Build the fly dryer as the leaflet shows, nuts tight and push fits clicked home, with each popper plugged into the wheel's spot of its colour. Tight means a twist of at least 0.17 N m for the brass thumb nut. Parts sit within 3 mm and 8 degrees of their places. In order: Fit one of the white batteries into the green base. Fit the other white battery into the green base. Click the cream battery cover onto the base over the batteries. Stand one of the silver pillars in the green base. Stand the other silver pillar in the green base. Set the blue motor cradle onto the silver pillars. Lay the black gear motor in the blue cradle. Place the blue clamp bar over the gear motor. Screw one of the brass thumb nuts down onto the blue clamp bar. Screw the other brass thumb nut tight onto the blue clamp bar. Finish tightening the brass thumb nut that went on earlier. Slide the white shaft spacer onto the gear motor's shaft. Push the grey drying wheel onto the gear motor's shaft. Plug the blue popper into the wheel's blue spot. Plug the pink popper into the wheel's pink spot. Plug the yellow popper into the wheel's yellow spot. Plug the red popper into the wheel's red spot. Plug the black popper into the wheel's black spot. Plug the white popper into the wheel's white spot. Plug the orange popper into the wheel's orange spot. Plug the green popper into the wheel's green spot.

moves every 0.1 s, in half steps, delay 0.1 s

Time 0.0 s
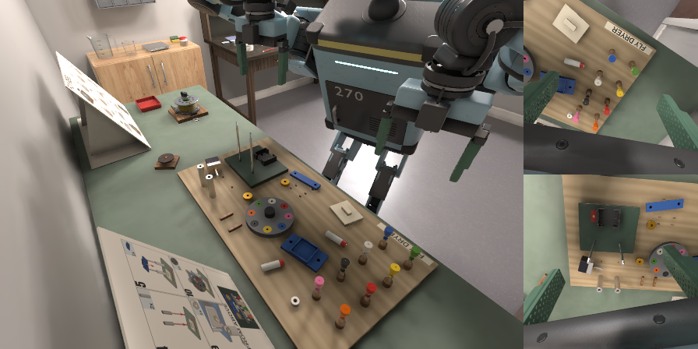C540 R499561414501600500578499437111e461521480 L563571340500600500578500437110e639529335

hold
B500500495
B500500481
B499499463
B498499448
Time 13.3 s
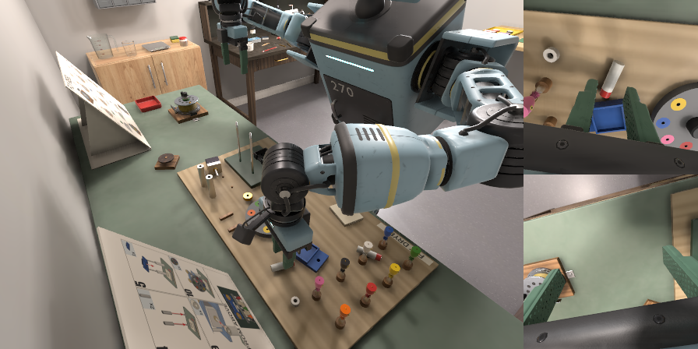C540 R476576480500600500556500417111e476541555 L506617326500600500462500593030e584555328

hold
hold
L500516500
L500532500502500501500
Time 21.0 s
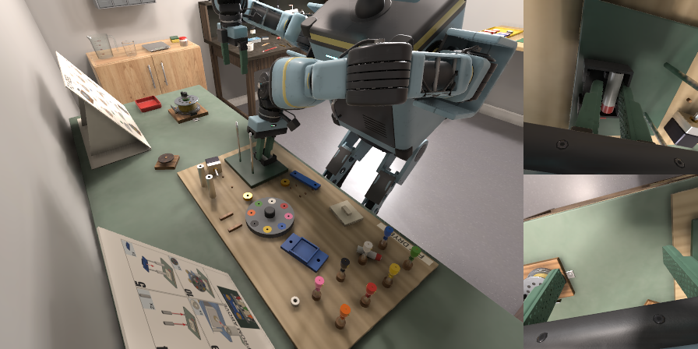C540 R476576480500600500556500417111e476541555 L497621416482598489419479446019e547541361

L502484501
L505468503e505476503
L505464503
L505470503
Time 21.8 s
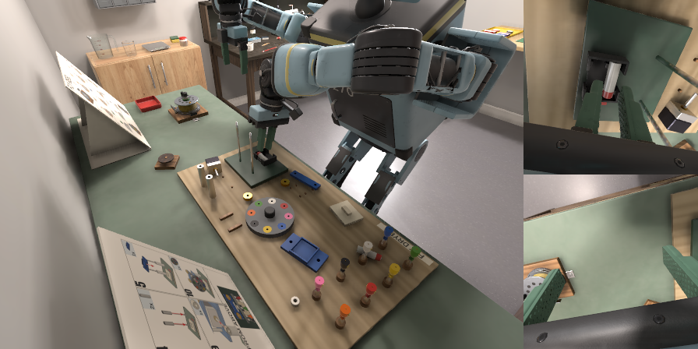C540 R476576480500600500556500417111e476541555 L498613416482598489419479446019e549536361

L514484478499508497540
L532466451498516496540
L546454430499524494540
L558450416498528492527e580474428
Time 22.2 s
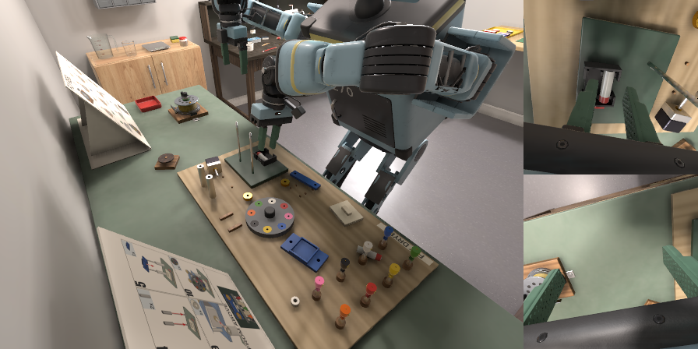C540 R476576480500600500556500417111e476541555 L501609411483598489415480451036e553534356

L563454405498532492500e594478426
L565468401499534490500e600494427
L567480398499532490500e605508430
L568490396498532492500e610516438
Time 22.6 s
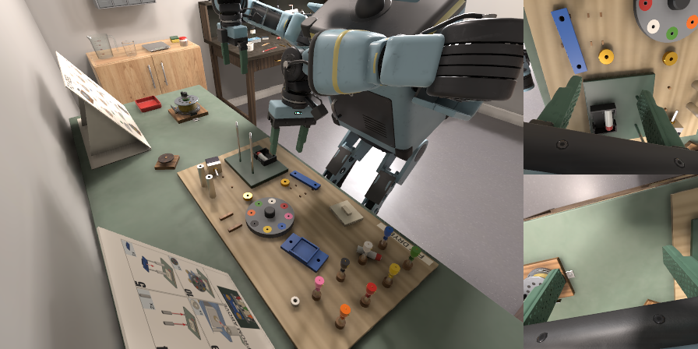C540 R476576480500600500556500417111e476541555 L514600391487599492405485473063e573531339

L569496395498532492500e614522446
L568500396501532491500e611528458
L568500396501532491500e609528469
L567502398500532493500e605530478
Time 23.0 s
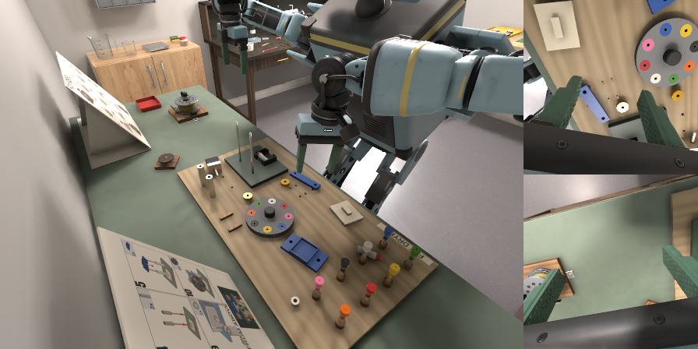C540 R476576480500600500556500417111e476541555 L529598368491599495401490497063e598535327

L563504405499530494500e594528488
L557508413499528494500
L552514417500530493500
L549528422502532494500
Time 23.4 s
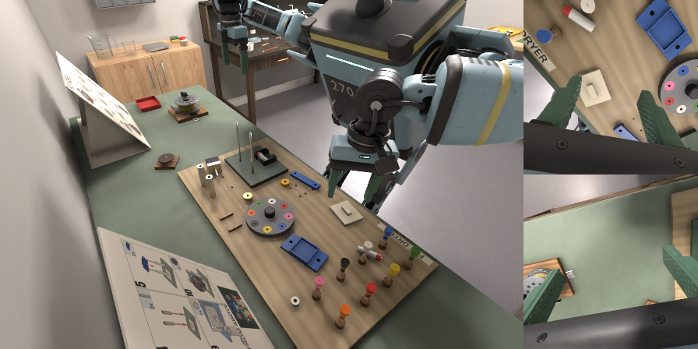C540 R476576480500600500556500417111e476541555 L543599346494600497402495520063e620542324

L541552438502532494500
L530572458502532494500
L516570479501526496500
L503556495499516497500e494510498
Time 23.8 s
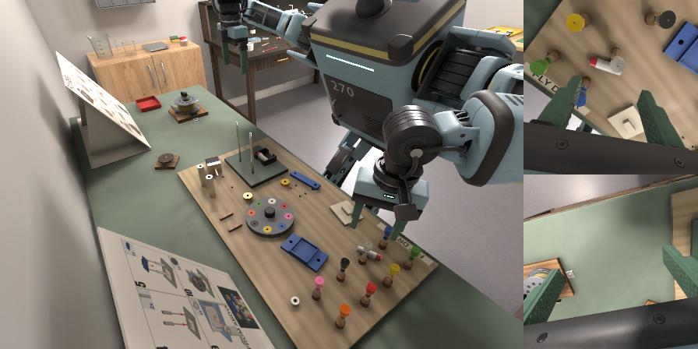C540 R476576480500600500556500417111e476541555 L552610333499600500410499543063e630550324

L499530502501508498500e491500499
hold
L500500500
hold
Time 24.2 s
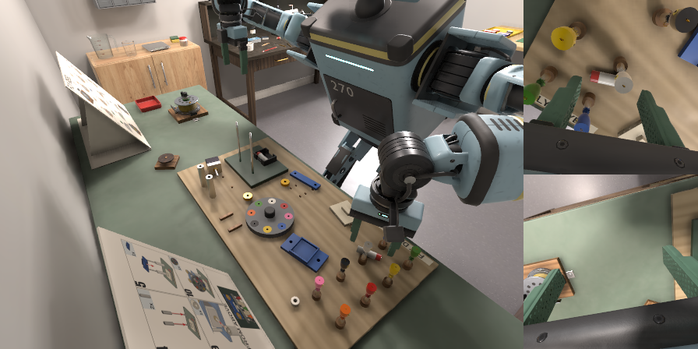C540 R476576480500600500556500417111e476541555 L553617332500600501413500550063e629551324

L500504500
L500518500
L501534498499500502500
L501536498
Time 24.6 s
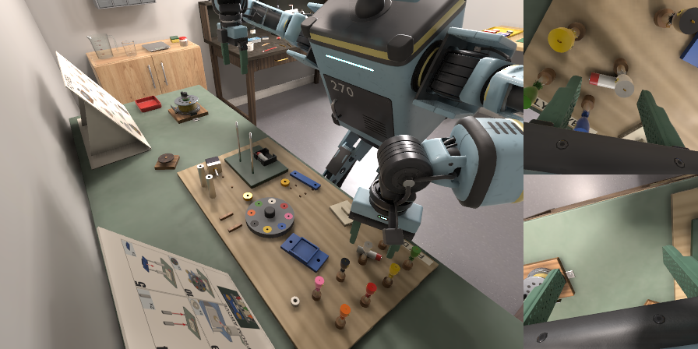C540 R476576480500600500556500417111e476541555 L553620332500600500413500550063e629552323

L500530500
L500518500
hold
hold
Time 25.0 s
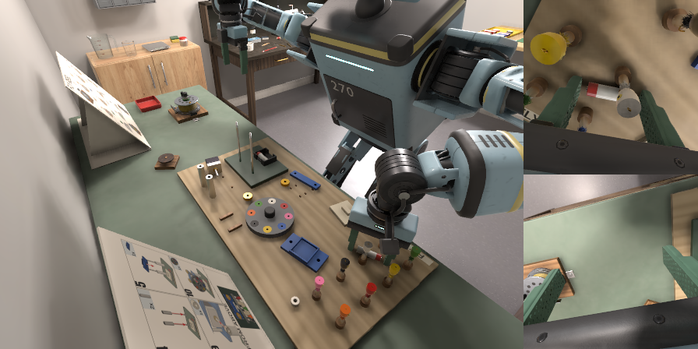C540 R476576480500600500556500417111e476541555 L553626332499600500413499550063e629554323

hold
L500500500500500500460
L500500500500500500460
L500500500500500500460
L500500500500500500460
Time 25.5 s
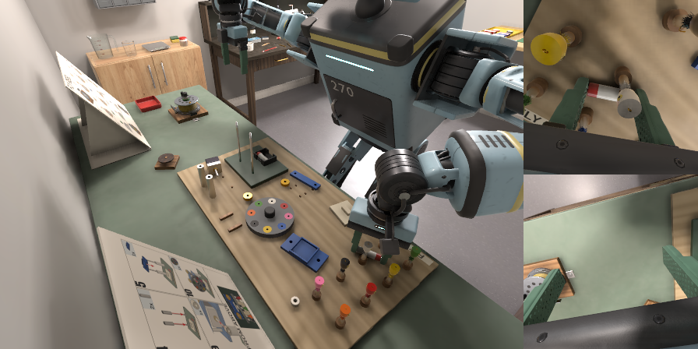C540 R476576480500600500556500417111e476541555 L553626331499600500413499550049e629554323

L500500500500500500490
L500500500500500500490
L497486505500500500490
L491462511
L480448520
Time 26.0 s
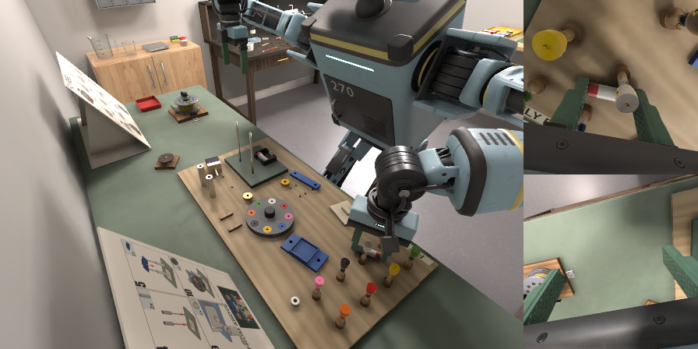C540 R476576480500600500556500417111e476541555 L552623332499600500413499550049e629554323

L469450532e467470500
L462456540e455468499
L465462539e457476500
L479468529e473484501
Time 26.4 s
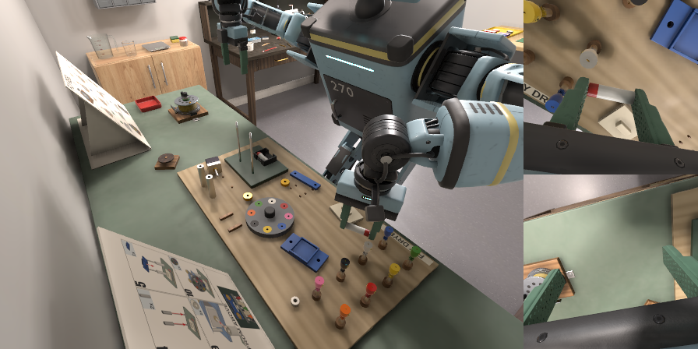C540 R476576480500600500556500417111e476541555 L545613340499600500413500550049e622548323

L495472516e494488501
L519480496500500500500e521498502
L545492475
L538504475
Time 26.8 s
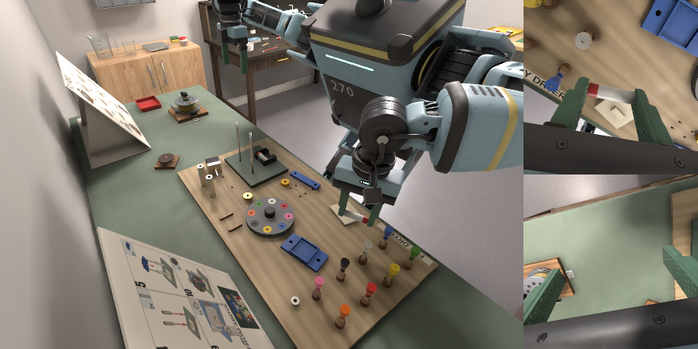C540 R476576480500600500556500417111e476541555 L547608341499600500413500550049e621546323

L504508493
L471510515
L453510529
L443510536
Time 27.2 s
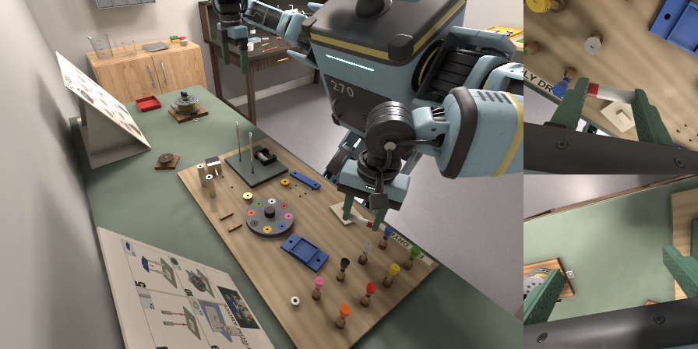C540 R476576480500600500556500417111e476541555 L546609341500600500413500550049e623547323

L435510541500500500500
L436516539e422490506
L444524535e430494509
L460530524
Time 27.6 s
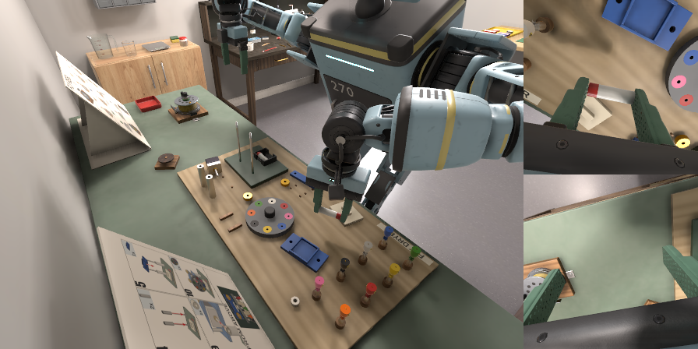C540 R476576480500600500556500417111e476541555 L532613350500600500413500550049e606545324

L478538515
L492534504
L499516502
L500504500
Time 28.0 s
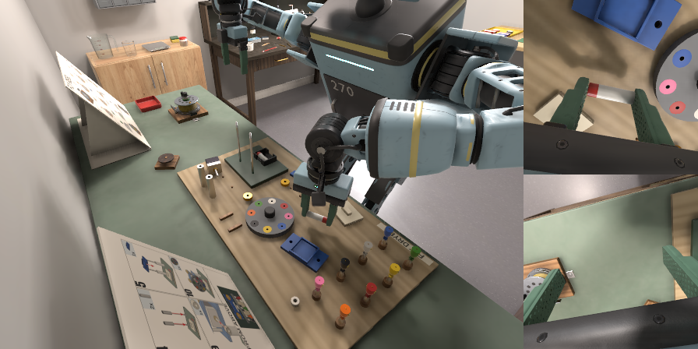C540 R476576480500600500556500417111e476540555 L528620352500600500413500550049e599548325

hold
hold
L500512500
L501524498
L501528498
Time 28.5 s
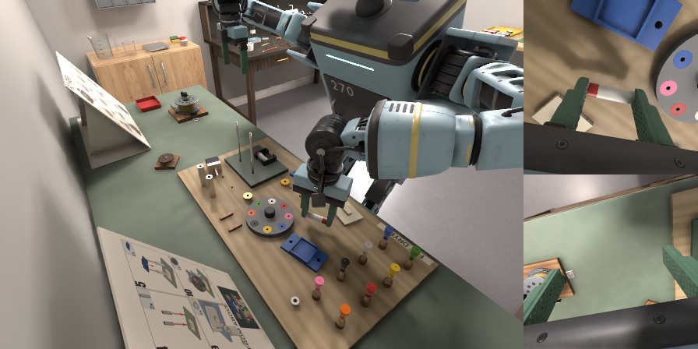C540 R476576480500600500556500417111e476540555 L528621352500600500413500550049e598548324

L498524499
L500516500
hold
hold
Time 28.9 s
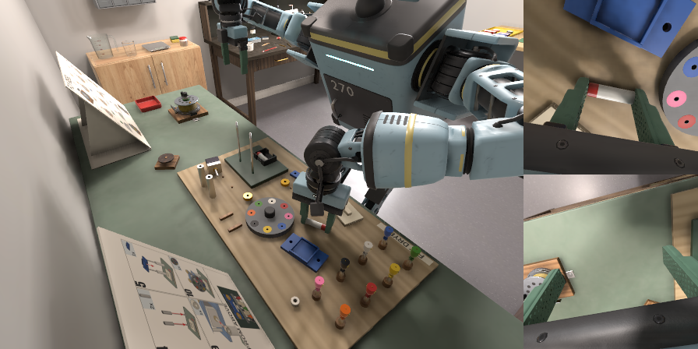C540 R476576480500600500556500417111e476540555 L528626352500600500413500550049e598551324

L500502500501500498510
L500502500501500498508
hold
hold
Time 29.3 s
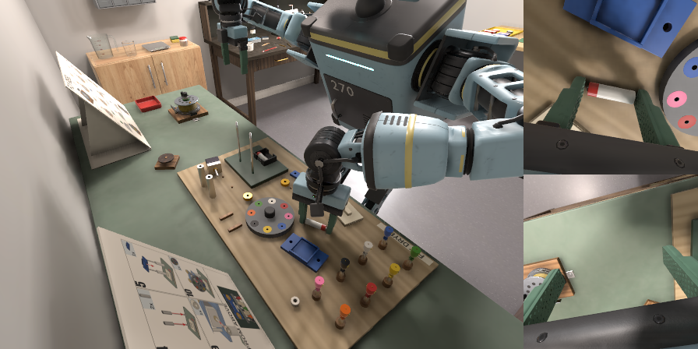C540 R476576480500600500556500417111e476540555 L528626352500600500413500550057e598551324

L500488500500498500500
L500466500500494500500e504480501
L501462498500482500500e507478500
L501476498498468499500e503484502
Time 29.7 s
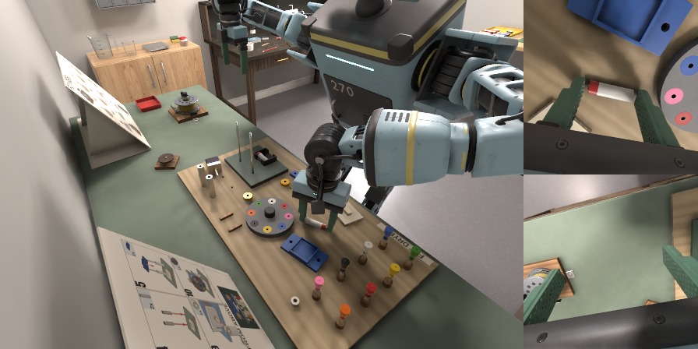C540 R476576480500600500556500417111e476541555 L528623352500600500412500548057e598549324

L500490500498454499500
L499496502500438500500
L497496501500426500500
L500496500500420500500e499494502
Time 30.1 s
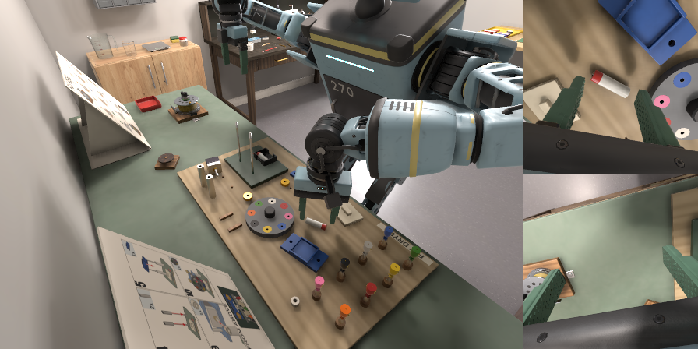C540 R476576480500600500556500417111e476541555 L528619352500600500401500515057e598547325

L500496500500416500500
L500496500500416500500
L500498500500418500500e499494502
L500498500498422499500
